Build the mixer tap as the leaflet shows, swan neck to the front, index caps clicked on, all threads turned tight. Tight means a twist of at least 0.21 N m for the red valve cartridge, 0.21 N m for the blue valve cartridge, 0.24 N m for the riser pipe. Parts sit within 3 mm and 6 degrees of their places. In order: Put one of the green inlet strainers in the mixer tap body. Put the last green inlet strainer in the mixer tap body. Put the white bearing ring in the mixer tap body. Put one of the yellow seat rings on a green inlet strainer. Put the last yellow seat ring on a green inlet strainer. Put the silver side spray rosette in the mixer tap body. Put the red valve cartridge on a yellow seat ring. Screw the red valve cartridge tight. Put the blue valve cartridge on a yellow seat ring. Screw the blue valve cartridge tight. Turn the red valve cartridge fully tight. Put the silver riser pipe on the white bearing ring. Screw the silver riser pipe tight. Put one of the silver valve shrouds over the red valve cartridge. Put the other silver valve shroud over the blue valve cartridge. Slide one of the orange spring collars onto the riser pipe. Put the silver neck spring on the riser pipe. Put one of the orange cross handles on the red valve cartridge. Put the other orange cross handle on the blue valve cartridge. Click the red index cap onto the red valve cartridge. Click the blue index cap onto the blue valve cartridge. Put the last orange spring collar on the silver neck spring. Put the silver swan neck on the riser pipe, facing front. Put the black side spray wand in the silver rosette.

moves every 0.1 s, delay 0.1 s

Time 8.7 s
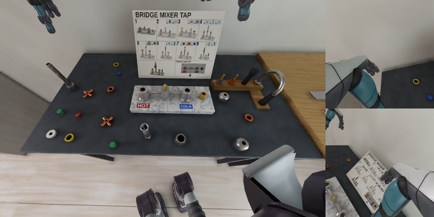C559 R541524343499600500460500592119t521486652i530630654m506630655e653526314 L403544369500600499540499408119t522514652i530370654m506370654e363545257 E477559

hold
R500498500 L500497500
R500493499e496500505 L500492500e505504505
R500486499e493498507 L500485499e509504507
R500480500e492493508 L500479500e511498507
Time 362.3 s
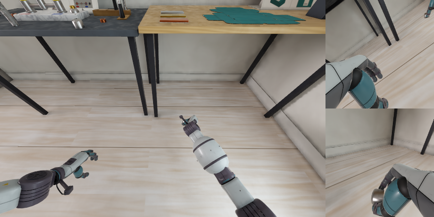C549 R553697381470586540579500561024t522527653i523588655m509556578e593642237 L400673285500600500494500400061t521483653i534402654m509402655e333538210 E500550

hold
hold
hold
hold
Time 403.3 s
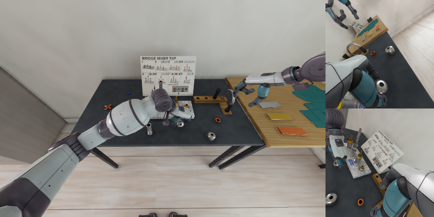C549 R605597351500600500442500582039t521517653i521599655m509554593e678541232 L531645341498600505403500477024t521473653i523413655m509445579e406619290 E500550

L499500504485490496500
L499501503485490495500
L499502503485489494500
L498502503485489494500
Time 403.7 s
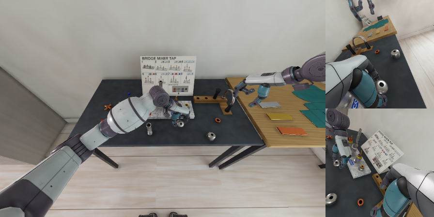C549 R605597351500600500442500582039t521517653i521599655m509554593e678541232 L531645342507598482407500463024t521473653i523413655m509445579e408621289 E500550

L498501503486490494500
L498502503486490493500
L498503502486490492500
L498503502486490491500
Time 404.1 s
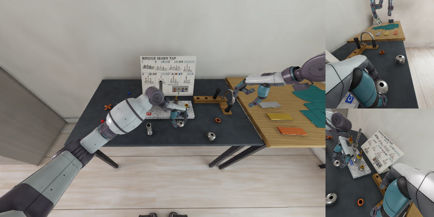C549 R605597351500600500442500582039t521517653i521599655m509554593e678541232 L531646342520591464414499449024t521473653i523413655m509445579e409625285 E500550

L498503502487490491500
L497504502487490491500
L497505502488490491500
L498507501490492492500
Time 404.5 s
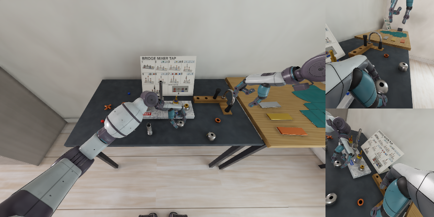C549 R605597351500600500442500582039t521517653i521599655m509554593e678541232 L531647343538579452422499437024t521473653i523413655m509445579e408630279 E500550

L499508500492493493500
L499509500
L500510500
L500505501500500500500
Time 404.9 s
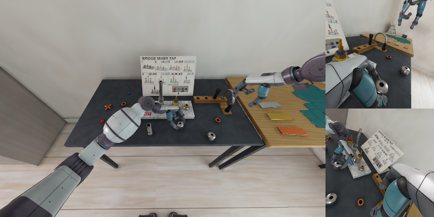C549 R605597351500600500442500582039t521517653i521599655m509554593e678541232 L531650342548571448427499431024t521473653i523413655m509445579e408634272 E500550

L500502500
L500500500
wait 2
L500503500499500499500
L500505501498500499500
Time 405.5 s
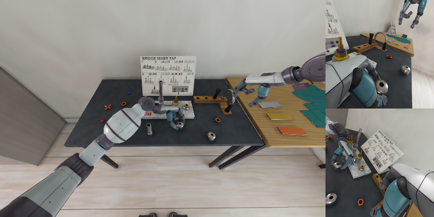C549 R605597351500600500442500582039t521517653i521599655m509554593e678541232 L531651343548571448427499431024t521473653i523413655m509445579e409634272 E500550

L500506501498500499500
L500506501499500499500
L500506500
L500504500t502486497i501514497
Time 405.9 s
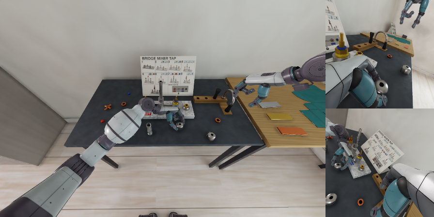C549 R605597351500600500442500582039t521517653i521599655m509554593e678541232 L531653343549569446427499431024t521473653i523413655m509445579e409635271 E500550

Lt501495499i501505499
Lt500501500i501500500
Li500499500
Lt499501500
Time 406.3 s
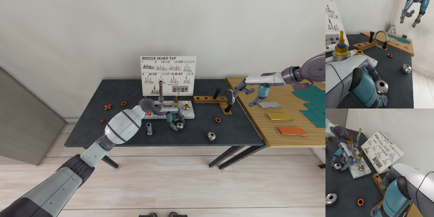C549 R605597351500600500442500582039t521517653i521599655m509554593e678541232 L531654343549568446427499431025t522474653i523412655m509445579e410635271 E500550

Li499499500
Lt500503500i500498500
Lt500507500i500492500m500501504
Lt500510500i500489500m500501508
Lt500507500i499492500m500502509
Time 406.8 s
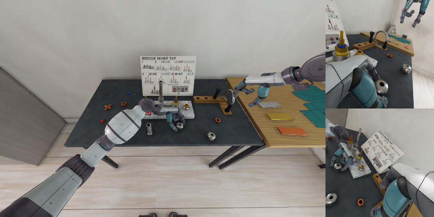C549 R605597351500600500442500582039t521517653i521599655m509554593e678541232 L531654343549568446427499431033t521479653i522406655m509445581e410635271 E500550

Lt500503500m500500508
Lm500499506
L499500500m500499505
L497497502
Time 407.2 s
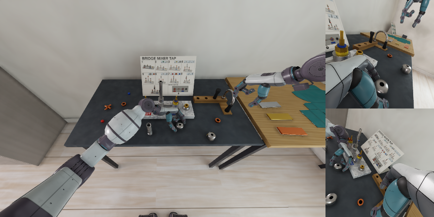C549 R605597351500600500442500582039t521517653i521599655m509554593e678541232 L531654343549568446427499431041t521484653i521401655m509446591e410635271 E500550

L495493505
L491487511
L487483515499500500500
L485480516
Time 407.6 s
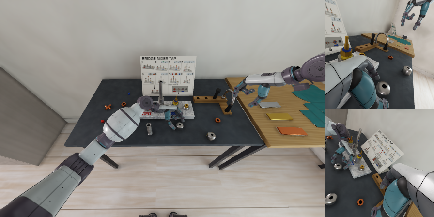C549 R605597351500600500442500582039t521517653i521599655m509554593e678541232 L528650346550568447428499431041t521484653i521401655m509446593e409634272 E500550

L486480516
L489484512
L493490508
L497496503
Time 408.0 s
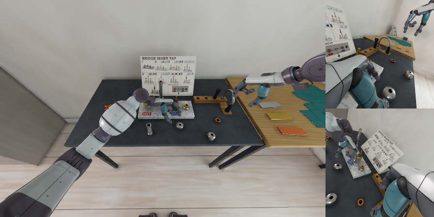C549 R605597351500600500442500582039t521517653i521599655m509554593e678541232 L522643352550568446428498431041t521484653i521401655m509446593e406630277 E500550

hold
hold
L501496500e497497502
L501490500
L500481500
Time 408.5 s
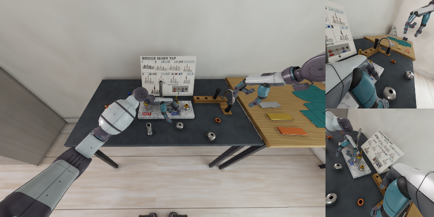C549 R605597351500600500442500582039t521517653i521599655m509554593e678541232 L522642352550568446428498431041t521484653i521401655m509446593e406629278 E500550

L500473500
L500469500
L500471499
L500478500
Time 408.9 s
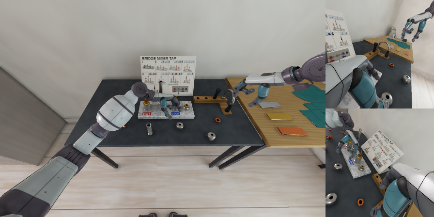C549 R605597351500600500442500582039t521517653i521599655m509554593e678541232 L522632352550568446428498431041t521484653i521401655m509446593e404626281 E500550

L499486500
L500494500
hold
L500500500
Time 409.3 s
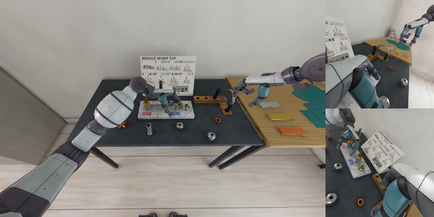C549 R605597351500600500442500582039t521517653i521599655m509554593e678541232 L522625352549568446428498431041t521484653i521401655m509446593e404624283 E500550

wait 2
Lt500503501i501495501m499500505
Lt500512501i504488501m499498524
Lt500521500i508477500m498473550
Lt501521499i508476498m500433554
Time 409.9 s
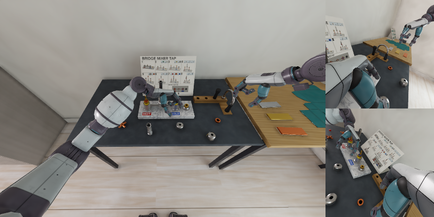C549 R605597351500600500442500582039t521517653i521599655m509554593e678541232 L522625352550568446428498431047t521488654i523395656m508446600e404624283 E500550

Lt500519498i507483498m501435536
Li505493499m503455511
Li503497500m502478501
Lm501489500
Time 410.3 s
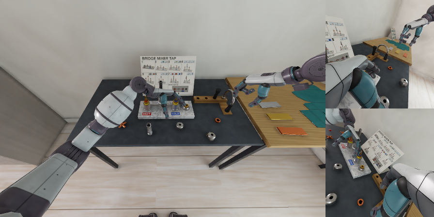C549 R605597351500600500442500582039t521517653i521599655m509554593e678541232 L522625352550568446427498431116t522512652i532371654m508381655e404624283 E500550

hold
hold
hold
Rt500497501i501505501m499500505
Rt500488501i504513501m499502524
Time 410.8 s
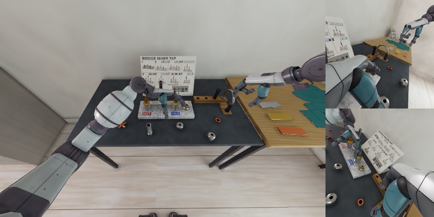C549 R605597351500600500442500582039t521517653i521599655m509554593e678541232 L522625352550568446428498431119t521514652i533371654m509370655e404624283 E500550

Rt500479500i506524500m498527550
Rt501478499i508522499m500567554
Rt500480498i507514499m501565536
Ri507509498m503545511
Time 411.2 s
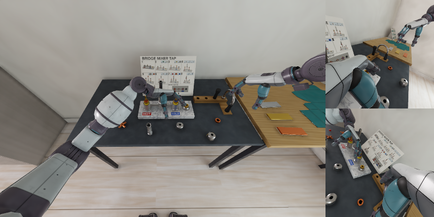C549 R605597351500600500442500582095t522495654i529624655m507595651e678541232 L522625352550568446428498431119t521514652i533371654m509370655e404624283 E500550

Rm502522500
hold
hold
Ri500502499
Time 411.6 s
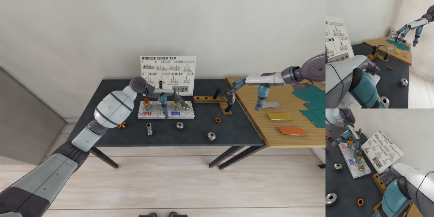C549 R605597351500600500442500582119t521487652i534628654m509629655e678541232 L522625352550568446428498431119t521514652i533371654m509370655e404624283 E500550

hold
hold
hold
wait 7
Rt500507501i500502499m500498500 L501500500501500501500t500494502i501502501m500501500
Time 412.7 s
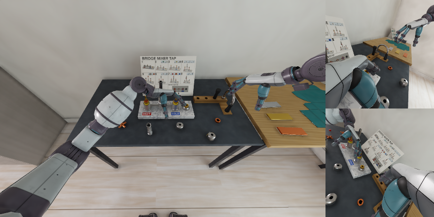C549 R605597351500600500442500582119t521486652i533625655m509630654e678541232 L522625352550568446428498431119t521514652i533371654m509370655e404624283 E500550

Rt500510501i500498499m500495500 L502501499503501502500t500490502i501505501m500505500
Rt500512501i500495499m500492500 L503502497505503504500t500488501i500508500m500508499
Rt500511501i500493499m500490500 L505504495507504506500t500488500i500510500m500510500
Rt500511500i500492499m500489500 L507505494510505508500t500491500i500510500m500511500
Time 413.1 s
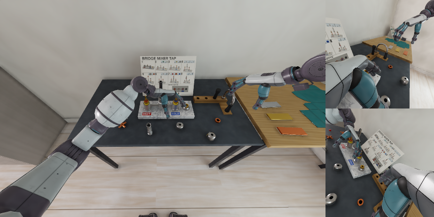C549 R605597351500600500442500582104t522498653i533620655m509624654e678541232 L523626351545573448426499433105t522502654i534378655m509376654e404623284 E500550

Rt500512500i500491500m500489500 L508506492512506509500t500491500i500510500m500511500
Rt500512500i500490500m500489500 L508506491514507510500t500490500i500511500m500511500
Rt500507500i500489500m500489500 L508506491515507510500t500489500i500511500m500511500
Rt500505500i500489500m500489500 L509507491515507509500t500490500i500511500m500511500
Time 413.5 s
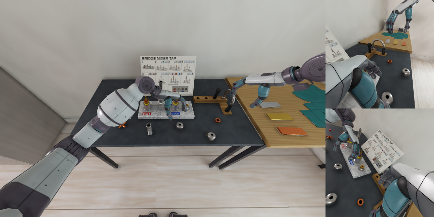C549 R605597351500600500442500582081t522510653i533610655m509612654e678541232 L525628349532585457421499439084t522493654i534390655m509388654e404621288 E500550

Rt500503500i500495500m500490500 L509507491514506509500t500498500i500504500m500511500
Rt500503500i500495500m500495500 L509508490515506509500t500499500i500504500m500505500
Rt500503500m500496500 L509508490515507508500t500499500i500503500m500504500
Rt499500500i500499500m500499500 L508509490515507508500
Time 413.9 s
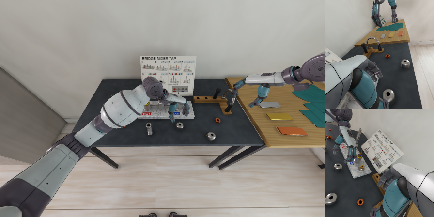C549 R605597351500600500442500582064t522515653i533600655m509600654e678541232 L529633345514596477415500448065t522485654i534399655m509400655e405618291 E500550

Rt500506500i500497500m500496500 L508510491515506507500t500501500i500500499m500501500
Rt500502500i501499500m500499500 L507512492513505506500t500496500i500503500m500503500
Rt500505500i500497500m500498500 L505514493510504505500t500499500i500501500m500500499
Rt500499500i500501500m500501500 L503514496506503503500m500501500
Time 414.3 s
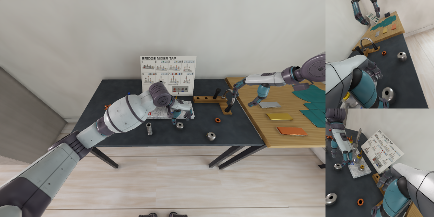C549 R605597351500600500442500582058t521519653i533598655m509597654e678541232 L531637343504600494411501455063t522484654i534401654m509402655e406618291 E500550

Ri500501500 L502511498503502501500t500500499i500499500m500499500
L501506499
Lt500499500m500499500
hold
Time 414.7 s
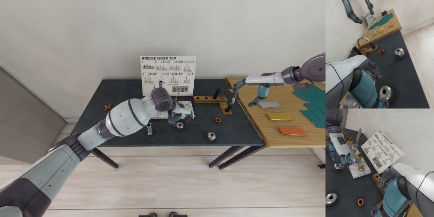C549 R605597351500600500442500582059t521518653i534598655m509598654e678541232 L532641342501600500409501458060t522483653i534402655m509402654e407620290 E500550

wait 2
L499503500
L499508501
L499515501
L500519500
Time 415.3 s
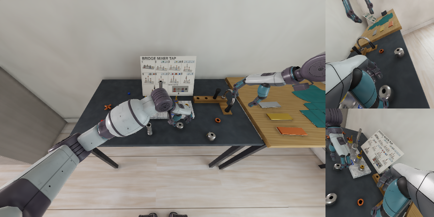C549 R605597351500600500442500582060t521518653i534598655m509598654e678541232 L532643342501600500409501458060t522482653i534402655m509402654e406620290 E500550

L500520500
L499518500
L500514500
L500510500
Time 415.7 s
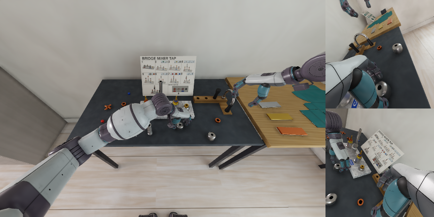C549 R605597351500600500442500582060t521518653i534598655m509598654e678541232 L531651342501600500409501457060t522482653i534402655m509402654e406622287 E500550

L500505500
hold
hold
Lt500496500i500503500m500503500
Lt500495500i500505500m500505500
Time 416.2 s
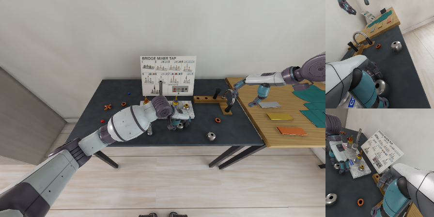C549 R605597351500600500442500582060t521518653i534598655m509598654e678541232 L532653342501600500409501458060t522482653i534402655m509402654e406623286 E500550

Li500505500
Lt500495500i500505500m500505500
Li500505500m500505500
Lt499496500i500505500m500505500
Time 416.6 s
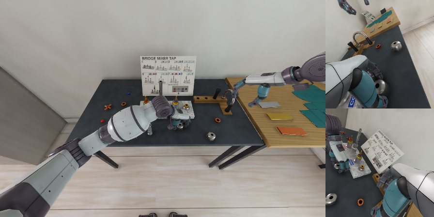C549 R605597351500600500442500582060t521518653i534598655m509598654e678541232 L532653342501600500409501458050t522477654i534407655m509407654e406623285 E500550

Lt499496500i500505500m500505500
Lt500495500i500505500m500505500
Lt500500499i500501500m500505500
Lt500496499i500502499m500501499
Lt501490498i500504499m500502499
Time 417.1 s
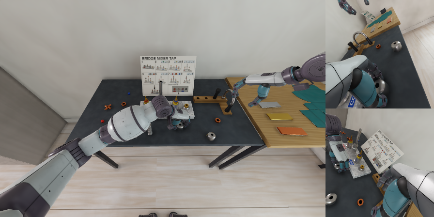C549 R605597351500600500442500582060t521518653i534598655m509598654e678541232 L532653342501600500409501458041t521474654i534412655m509413655e406623286 E500550

Lt501484497i499506498m500504498
Lt501484497i499507499m500506498
hold
Lt501486498i499508499
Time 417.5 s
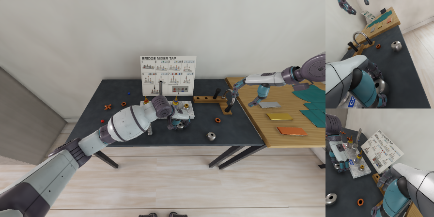C549 R605597351500600500442500582060t521518653i534598655m509598654e678541232 L532653342501600500409501458039t521472653i534412654m509413654e406623285 E500550

hold
hold
L500495500
L500489500
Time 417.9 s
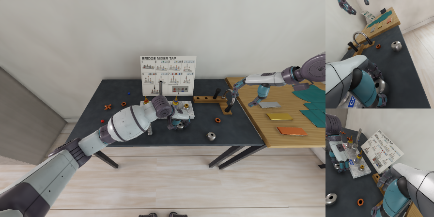C549 R605597351500600500442500582060t521518653i534598655m509598654e678541232 L532653342501600500409501458039t521472653i534413655m509413654e406623285 E500550

L500478500
L500468499
L500456500e501484518
L500449500e502480522
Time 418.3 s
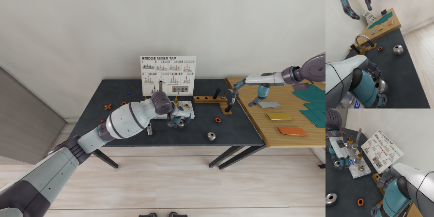C549 R605597351500600500442500582060t521518653i534598655m509598654e678541232 L532645342501600500409501458039t521472653i534413655m509413654e406621288 E500550

L498445499
L493445497
L483449495
L472454491
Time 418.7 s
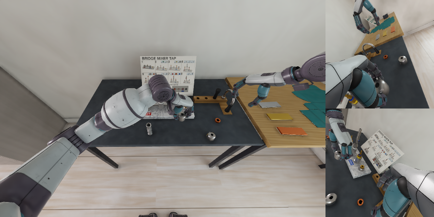C549 R605598351500600500442500582060t521518653i534598655m509598654e678541232 L530622342501600501410501457039t521472653i534413655m509413654e406612297 E500550

L462461490
L456466491
L454469499
L455470510
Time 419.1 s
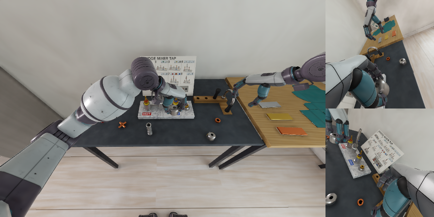C549 R605597351500600500442500582060t521518653i534598655m509598654e678541232 L516605338502600501410502457039t521472653i534413655m509413654e395604297 E500550

L458472522
L461474531
L464477538
L467479542
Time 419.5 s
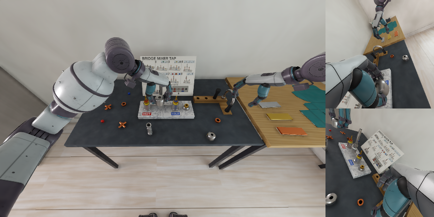C549 R605597351500600500442500582060t521518653i534598655m509598654e678541232 L498593345502600501409502458039t521472653i534413655m509413654e384595295 E500550

L470480544
L471481545
L471487545
L473497543
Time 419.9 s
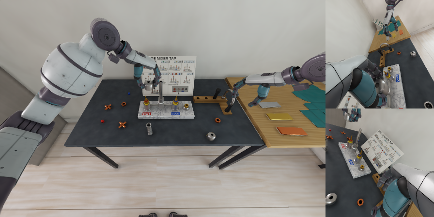C549 R605597351500600500442500582060t521518653i534598655m509598654e678541232 L484585363502600500409501458039t521472653i534413655m509413654e381588297 E500550

L480519532
L489541518
L495554507
L499554502
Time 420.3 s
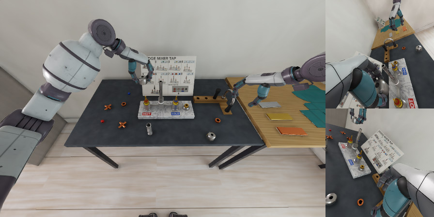C549 R605598351500600500442500582060t521518653i534598655m509598654e678541232 L475592376501600499409501458039t521472653i534413655m509413654e381589297 E500550

L500549500
L500542499
L500535499
L500530500
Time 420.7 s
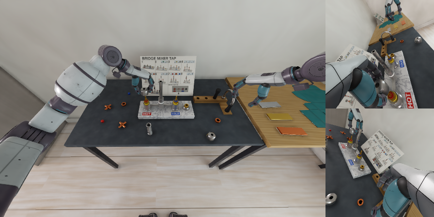C549 R605597351500600500442500582060t521518653i534598655m509598654e678541232 L475612377501600500410501457039t521472653i534413655m509413654e380598290 E500550

L500522500
L501514500
L501507500
hold
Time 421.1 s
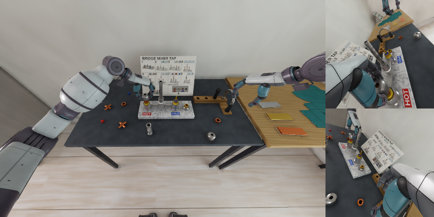C549 R605597351500600500442500582060t521518653i534598655m509598654e678541232 L475622377501600500410501457039t521472653i534413655m509413654e381602287 E500550

hold
hold
L500503500
L500507500
L500512500e498501497
